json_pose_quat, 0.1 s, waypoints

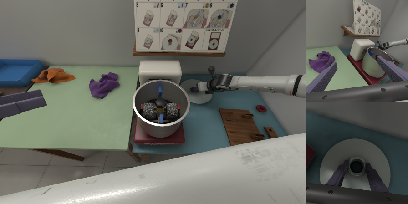R 581 -404 30, 59 -1 -81, -3 -100 -1, 55. L 388 276 345, 51 -79 -34, -66 -62 42, 128. Base. Camera 141 -13 593, 56 -11 -82, -19 -98 0
{"right": {"position": [0.581, -0.404, 0.030], "rotation": [0.001, 0.951, -0.013, 0.309], "gripper": 0.055}, "left": {"position": [0.388, 0.276, 0.345], "rotation": [0.383, 0.791, -0.213, 0.427], "gripper": 0.128}, "base": [0.000, 0.000, 0.000]}

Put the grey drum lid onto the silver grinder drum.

{"right": {"rotation": [0.007, 0.950, -0.012, 0.311], "gripper": 0.015}, "left": {"position": [0.389, 0.275, 0.345], "rotation": [0.384, 0.791, -0.215, 0.425]}}
